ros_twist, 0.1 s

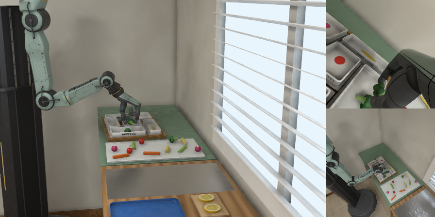R 451 276 96, 0 -1 -100, 62 78 -1, 19, tips 19 28 149, 20 80 150, 8 52 80, -13 50 72. Base. Camera 1891 -1482 743, -56 79 -25, 82 57 0

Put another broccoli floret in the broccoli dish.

twist: {linear: {x: -0.047, y: 0.125, z: -0.126}, angular: {x: 0.01, y: 0.01, z: -0.18}}
gripper: {position: 0.005}
thumb: {thumb_x: 0.000, thumb_y: 0.000, thumb_z: 0.000}
index: {index_x: 0.000, index_y: 0.000, index_z: 0.000}
middle: {middle_x: 0.000, middle_y: 0.000, middle_z: 0.000}
ring: {ring_x: 0.000, ring_y: 0.000, ring_z: 0.000}
cmd_vel: {linear: {x: 0.000, y: 0.000}, angular: {z: 0.00}}
